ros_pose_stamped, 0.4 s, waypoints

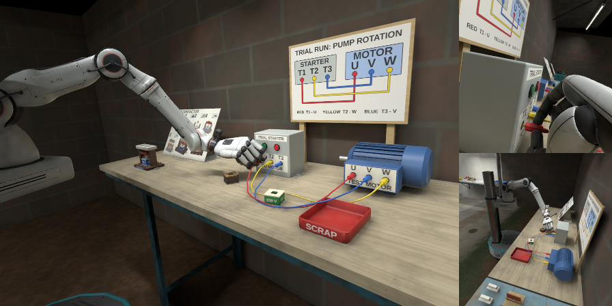R 606 -632 824, 31 -59 -74, -32 -80 50, 0, tips 21 52 152, 27 80 156, 9 64 89, -14 60 80, -31 59 73. Base. Camera -342 -950 1111, 88 42 -22, 42 -91 -8
pose: {position: {x: 0.6058, y: -0.6316, z: 0.8239}, orientation: {x: 0.928, y: -0.108, z: 0.202, w: 0.295}}
gripper: {position: 0.0000}
thumb: {thumb_x: 0.0213, thumb_y: 0.0522, thumb_z: 0.1522}
index: {index_x: 0.0265, index_y: 0.0800, index_z: 0.1558}
middle: {middle_x: 0.0092, middle_y: 0.0644, middle_z: 0.0889}
ring: {ring_x: -0.0145, ring_y: 0.0604, ring_z: 0.0798}
little: {little_x: -0.0310, little_y: 0.0592, little_z: 0.0727}
base: {forward: 0.0000, left: 0.0000, turn_left: 0.000}

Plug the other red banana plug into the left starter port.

pose: {position: {x: 0.6061, y: -0.6310, z: 0.8239}, orientation: {x: 0.929, y: -0.109, z: 0.199, w: 0.294}}
thumb: {thumb_x: 0.0215, thumb_y: 0.0510, thumb_z: 0.1525}
index: {index_x: 0.0267, index_y: 0.0813, index_z: 0.1562}
middle: {middle_x: 0.0092, middle_y: 0.0638, middle_z: 0.0892}
ring: {ring_x: -0.0148, ring_y: 0.0608, ring_z: 0.0794}
little: {little_x: -0.0303, little_y: 0.0589, little_z: 0.0733}
base: {forward: 0.0005, left: 0.0001, turn_left: 0.001}
